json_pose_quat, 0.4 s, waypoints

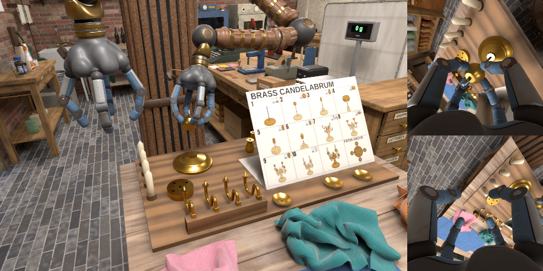R 653 -286 290, 0 0 -100, 5 100 0, 91, tips 0 -56 179, 56 0 179, 0 55 179, -55 0 179. L 502 -47 182, 37 -34 -86, -93 -9 -36, 42, tips 0 30 178, 31 -1 178, 0 -32 178, -31 -1 178. Base. Camera 1278 -249 515, -86 27 -44, 32 95 -4
{"right": {"position": [0.653, -0.286, 0.290], "rotation": [0.002, -0.024, -1.000, -0.001], "gripper": 0.091, "thumb": [0.000, -0.056, 0.179], "index": [0.056, 0.000, 0.179], "middle": [0.000, 0.055, 0.179], "ring": [-0.055, 0.000, 0.179]}, "left": {"position": [0.502, -0.047, 0.182], "rotation": [0.010, -0.692, 0.673, -0.260], "gripper": 0.042, "thumb": [0.000, 0.030, 0.178], "index": [0.031, -0.001, 0.178], "middle": [0.000, -0.032, 0.178], "ring": [-0.031, -0.001, 0.178]}, "base": [0.000, 0.000, 0.000]}

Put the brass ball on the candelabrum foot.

{"right": {"position": [0.653, -0.286, 0.289], "gripper": 0.092, "index": [0.055, 0.000, 0.179]}, "left": {"position": [0.501, -0.047, 0.101], "rotation": [0.010, -0.692, 0.673, -0.261], "gripper": 0.027, "thumb": [0.000, 0.012, 0.169], "index": [0.004, 0.000, 0.164], "middle": [0.001, -0.005, 0.165], "ring": [-0.003, 0.000, 0.164]}}
